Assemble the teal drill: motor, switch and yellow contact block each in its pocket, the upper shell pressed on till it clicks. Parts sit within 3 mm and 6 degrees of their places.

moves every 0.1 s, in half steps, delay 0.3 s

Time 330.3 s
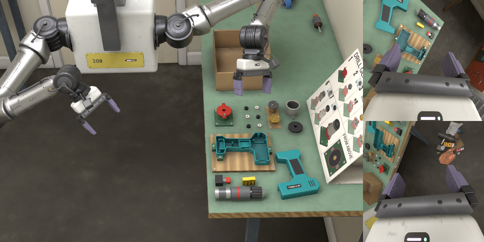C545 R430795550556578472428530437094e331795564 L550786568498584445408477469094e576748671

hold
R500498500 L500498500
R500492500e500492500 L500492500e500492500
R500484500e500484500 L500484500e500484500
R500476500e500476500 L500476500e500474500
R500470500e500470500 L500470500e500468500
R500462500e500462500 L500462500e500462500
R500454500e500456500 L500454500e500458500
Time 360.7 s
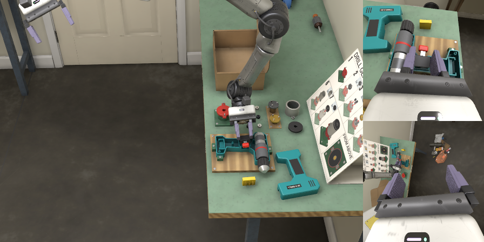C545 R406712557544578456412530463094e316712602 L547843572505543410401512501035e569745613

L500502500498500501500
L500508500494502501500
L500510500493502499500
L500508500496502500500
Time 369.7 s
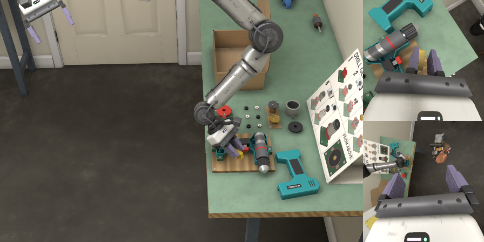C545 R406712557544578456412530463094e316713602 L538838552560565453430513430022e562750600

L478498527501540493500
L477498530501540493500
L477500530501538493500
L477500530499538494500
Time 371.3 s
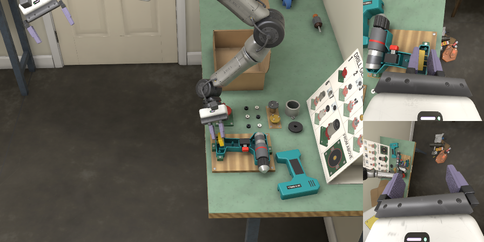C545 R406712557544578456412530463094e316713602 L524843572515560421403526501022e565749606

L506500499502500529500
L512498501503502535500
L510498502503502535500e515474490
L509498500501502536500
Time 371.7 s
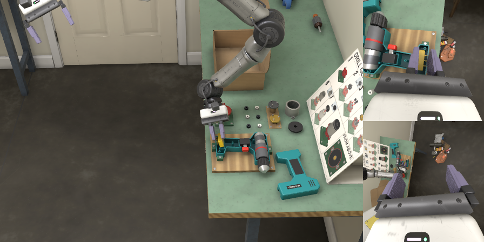C545 R406712557544578456412530463094e316713602 L524843572509561421401516501022e566747606

L508498498501502536500
L510498502501502536500
L510498502503502535500
L504504500500500522500
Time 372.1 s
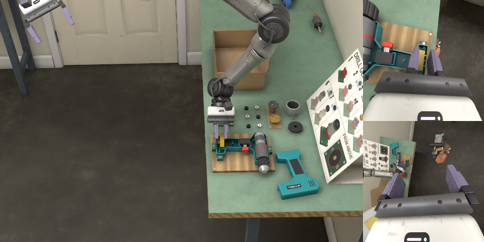C545 R406712557544578456412530463094e316712602 L526843572494562422400494502022e568743605

L502510499
L498512501
L500508500
L504502503
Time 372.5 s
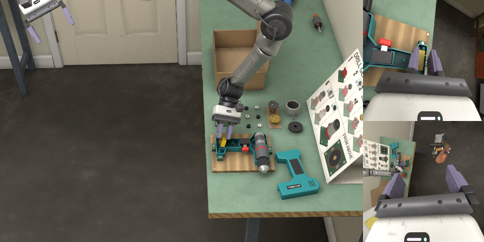C545 R406712557544578456412530463094e316712602 L527843572482560422403475503022e570741605

L506500506501500497500
L503502505504500486500
L498506501509500475500
L496508497512500467500
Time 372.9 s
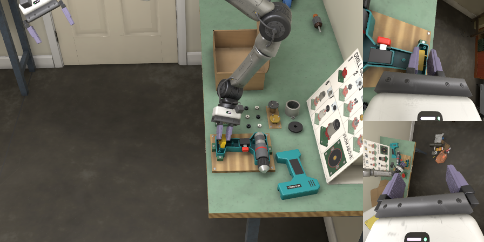C545 R405712557544578456412529463094e316712602 L527844572482560422403475503022e569742605

L496510497512500467500
L497516499509500475500
L499520498
L502514499502500495500
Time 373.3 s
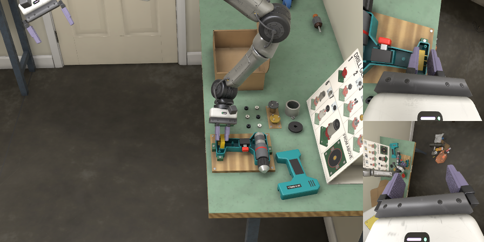C545 R405712557544578456412529463094e316712602 L526846572495568427400494501022e568743604

L502506499
hold
hold
L502504499502500499510
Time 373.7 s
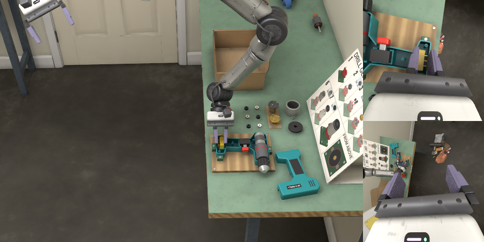C545 R406712557544578456412530463094e316712602 L525848572499569428400500502022e567745604

L502504499502500499509
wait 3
L497502499500500500500
L497494499
L497478499
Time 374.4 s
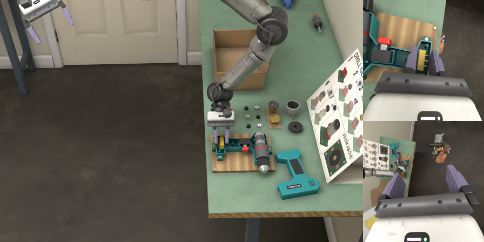C545 R406712557544578456412530463094e316712602 L526848572499570428400500502031e567745604

L503458496500500500540
L512444493500500500540
L532444483500498500540
L558456469497496499540
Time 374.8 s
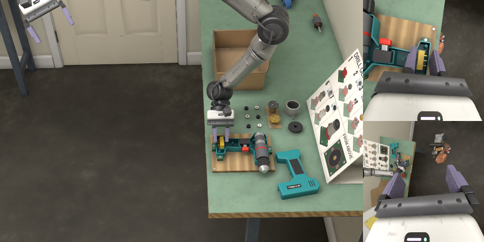C545 R406712557544578456412530463094e316712602 L526844571499570428400500502031e569742603

L581472457496494500540
L593482453496492500532
L598490450496490500500
L598496450495490498500
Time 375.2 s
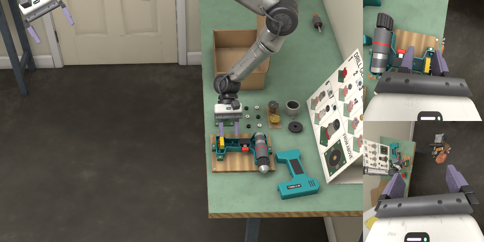C545 R406712557544578456412530463094e316712602 L537835566501569427400500499049e574731600

L598504450493490499500
L597510453495490498500
L595516452496490500500
L590520452496492500500
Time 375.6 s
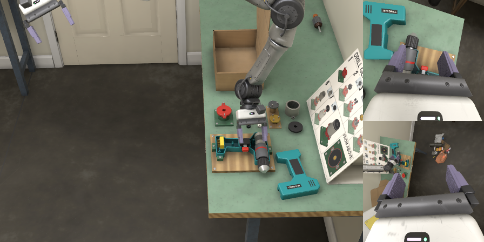C545 R406712557544578456412530463094e316712602 L557834556506566425400500492072e576725598

L582524459496492500500e486528496
L574526465496492497500
L563524469497494499500
L554524474499496498500
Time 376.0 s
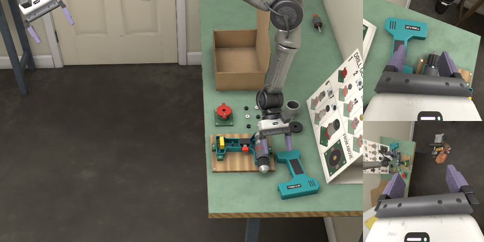C545 R406712557544578456412530463094e316712602 L576838546511563423401500486072e575728598

L545522478499496498500
L535518481
L524514490
L512506493
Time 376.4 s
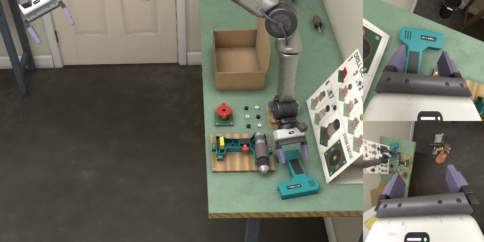C545 R406712557544578456412530463094e316712602 L587842541514562423401501483072e572734598

hold
hold
hold
L499516503498500501500
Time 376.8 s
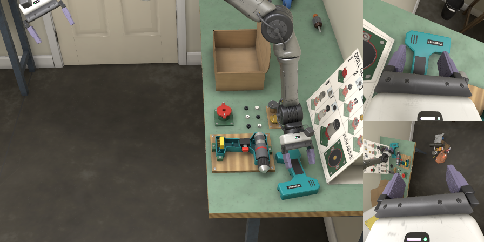C545 R406712557544578456412530463094e316712602 L591844539514562423402501482072e569739597

L499530503
L497540504
L498536501
L500530500
L500524500
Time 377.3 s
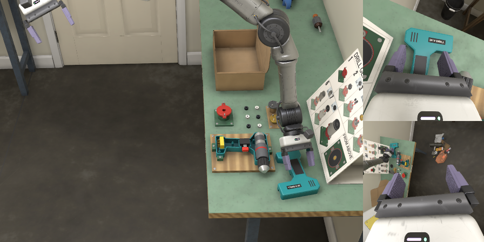C545 R406712557544578456412530464094e316712602 L591849539514561422402500482072e565745598

L500514500
hold
hold
L502500499500500500460
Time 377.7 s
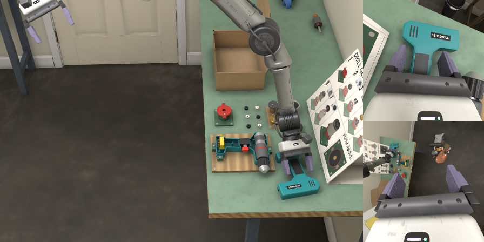C545 R406712557544578456412529463094e316712602 L591854539514561422402500482072e560752598

L500500500500500500460
L500500500500500500460
hold
L500500500500500500460
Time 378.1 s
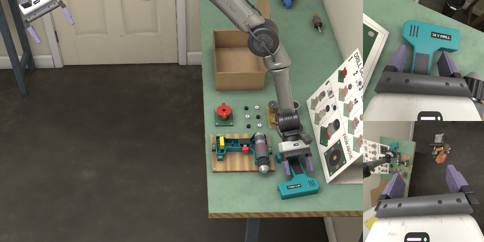C545 R406712557544578456412530463094e316712602 L591854539514561422402500482072e559752598

L500500500500500500460
L500500500500500500460
L500500500500500500490
L500498500500500500490
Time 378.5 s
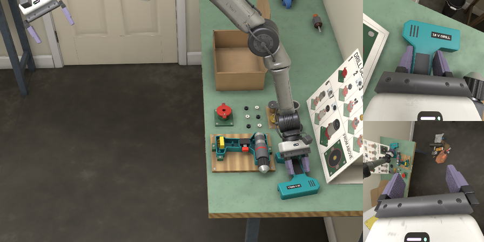C545 R406712557544578456412530463094e316712602 L591854539514561422402500482046e559752598

L500482500500500500490
L500462500
L503440501500498500500
L496428505498494501500
L484422513499482503500
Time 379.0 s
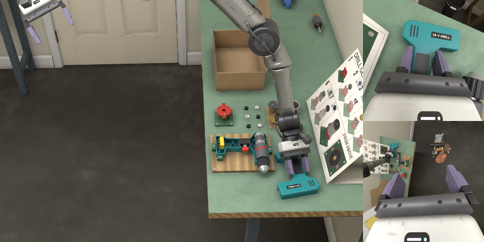C545 R405712557544578456412529463094e316712602 L591852539514561422402500482046e564747598

L471424522499470503500
L465438528500464500500
L462456531500462500500
L461470534500460500500
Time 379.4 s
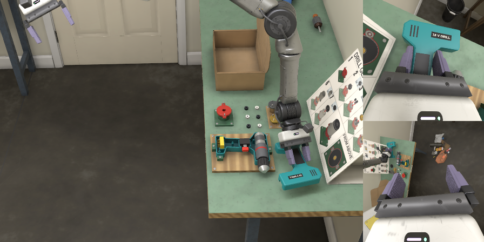C545 R406712557544578456412530463094e316712602 L589837541521561424404499473046e575728598

L461478534500460500500
L462482531500460500500
L462486531500460500500
L463488533500460500500
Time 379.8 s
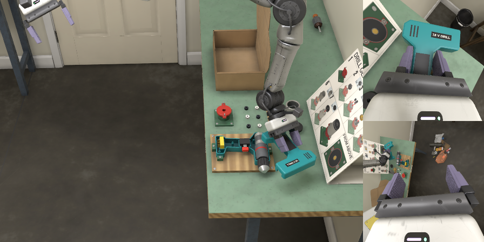C545 R406712557544578456412530463094e316712602 L581828548541561433415500448046e577721596

L463492533500460500500e492516493
L463494533500460500500
L460494532500460500500
L458496536500460500500
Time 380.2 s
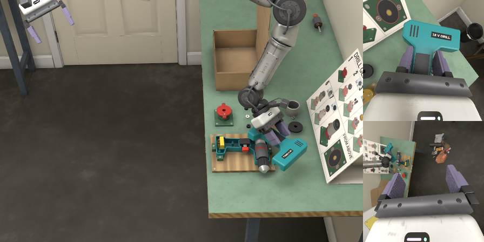C545 R406712557544578456412530463094e316712602 L574826554557561445431500428046e577722596

L458498536500460500500
L456500537500460500500
L454500538500460500500
L454504538500464500500
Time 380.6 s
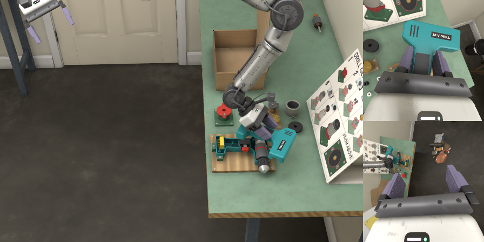C545 R406712557544578456412530463094e316712602 L565824562571562466457500410046e574729596

L454510538500466500500
L457522534500472500500
L463534529500476500500
L477542517500486500500
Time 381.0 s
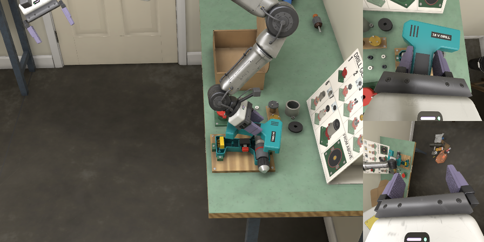C545 R406712557544578456412530463094e316712602 L557824569577562485481500402046e571735597

L490546507500494500500
L498540501
L500530500
L500514500
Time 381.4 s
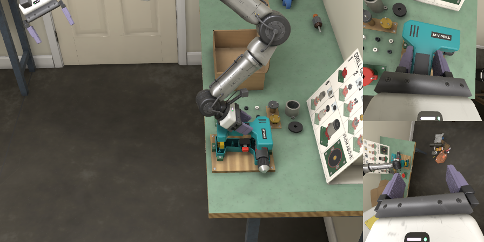C545 R406712557544578456412529464094e316712602 L549832575579562498498500400046e565746600

L500504500
L500500500
hold
L500502500
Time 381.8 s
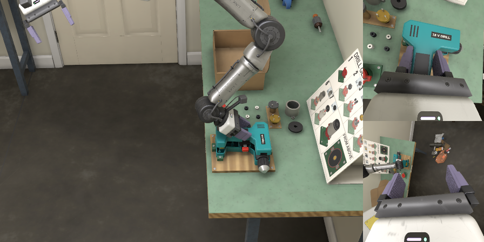C545 R406712557544578456412530463094e316712602 L549837575579562498498500400046e563749600

L499508498
L499518498
L499522498502498499500
L499522498
L499520498500500500500
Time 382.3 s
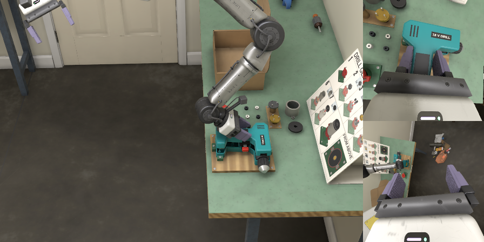C545 R406712557544578456412530463094e316712602 L549839574579562498498500400046e562750600

L500518500
L501516502
L500512500
L500510500
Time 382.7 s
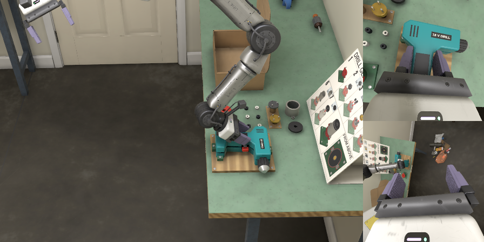C545 R406712557544578456412530464094e316712602 L549844574579561499499501400046e559753601

L500514500
L500518500
L500520500
hold
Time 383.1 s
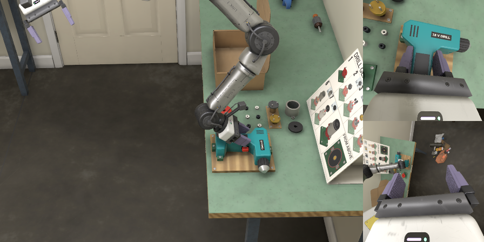C545 R406712557544578456412530463094e316712602 L549844574579561499498500400046e558754601

hold
L500512500
L500506500
L500500500
L500498500
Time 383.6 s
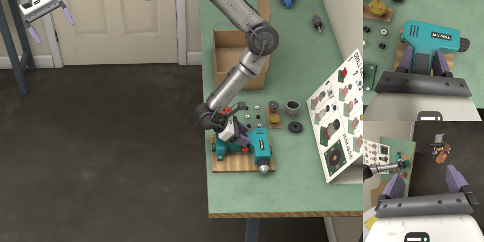C545 R406712557545578456412530463094e316713602 L549845574579561499498500400046e558754601

hold
hold
hold
L500498500500500500510
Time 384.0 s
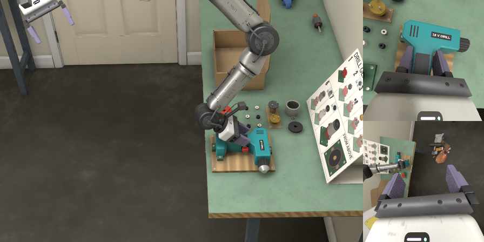C545 R406712557544578456412530464094e316713602 L549845574579561499498500400046e559754601

L500498500500500500509
hold
hold
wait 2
L500498500
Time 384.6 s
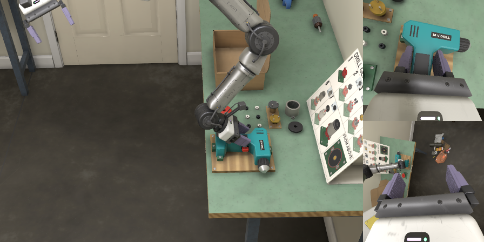C545 R406712557544578456412530463094e316712602 L549844574579561499498500400055e559754601

L500482500
L500464500500500500540
L500444500
L497430499
L490416498
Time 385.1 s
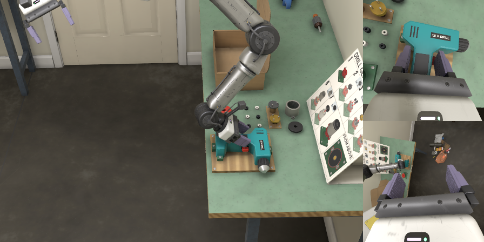C545 R406712557544578456412530463094e316712602 L549843574579561499498500400055e559753601

L482412500
L467420502
L455434501
L445458499
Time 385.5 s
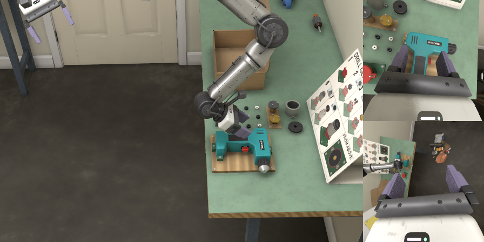C545 R406712557544578456412530463094e316712602 L548829574579561499498500400070e566745599

L447478498
L466494500
L487498500
hold
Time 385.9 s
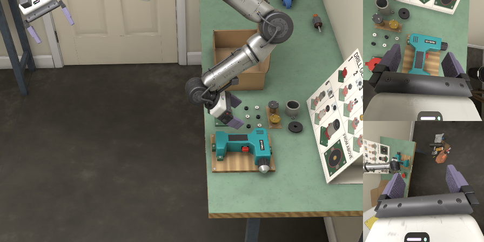C545 R406712557544578456412530463094e316712602 L538815574579561499498500400094e566743597

hold
hold
hold
hold
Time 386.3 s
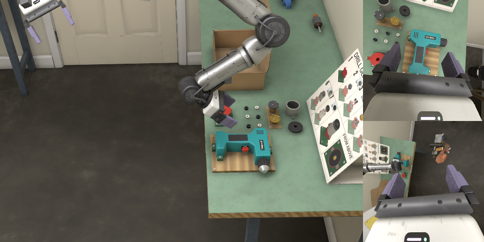C545 R406712557544578456412530463094e316712602 L535814574579561499498500400094e565744597

hold
hold
hold
hold
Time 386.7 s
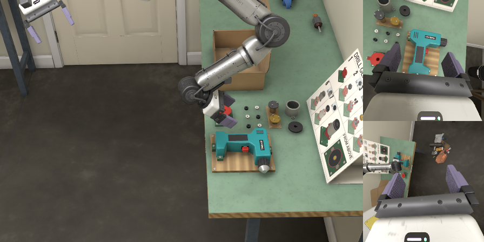C545 R406712557544578456412530463094e316712602 L535814574579561499498500400094e565744597

hold
hold
hold
hold
